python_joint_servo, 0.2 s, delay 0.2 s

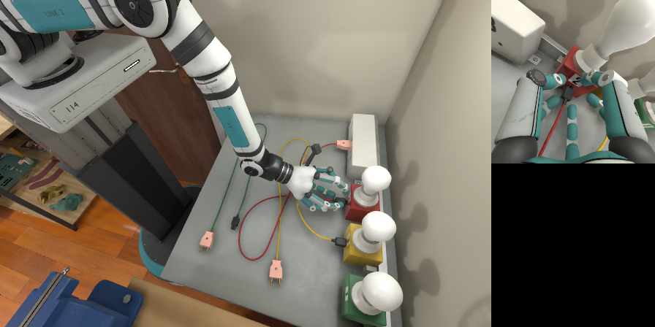R joints -14 80 89 3 -53 107, 743 164 59, 89 19 -42, 7 -96 -28, 50, tips 0 -32 147, 30 -10 147, 19 26 147, -22 26 146, -33 -9 146. Torso joints 864. Camera 743 -192 633, -40 48 -78, 86 48 -15
arm.servo_j([-0.248, 1.390, 1.550, 0.046, -0.934, 1.871])
arm.gripper.move(0.050)
arm.move_thumb(0.000, -0.032, 0.147)
arm.move_index(0.030, -0.010, 0.147)
arm.move_middle(0.019, 0.026, 0.147)
arm.move_ring(-0.022, 0.026, 0.146)
arm.move_little(-0.033, -0.009, 0.146)
torso.move(0.864)

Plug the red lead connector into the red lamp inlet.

arm.servo_j([-0.247, 1.372, 1.565, 0.042, -0.864, 1.875])
arm.gripper.move(0.038)
arm.move_thumb(0.000, -0.026, 0.147)
arm.move_index(0.026, -0.009, 0.146)
arm.move_middle(0.015, 0.021, 0.147)
arm.move_ring(-0.017, 0.022, 0.147)
arm.move_little(-0.026, -0.008, 0.147)
